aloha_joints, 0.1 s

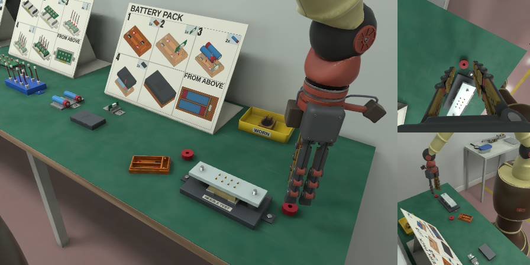R joints 82 31 30 78 0 41 -149, 116 -633 75, 0 0 -100, -92 39 0, 45. Torso joints 260. Base. Camera -232 -329 452, 80 -25 -55, -27 -96 4
[1.437, 0.536, 0.521, 1.360, 0.003, 0.721, -2.604, 0.34, 0.260, 0.000, 0.000, 0.000]

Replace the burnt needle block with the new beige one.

[1.437, 0.548, 0.526, 1.356, 0.003, 0.708, -2.603, 0.34, 0.260, 0.000, 0.000, 0.000]
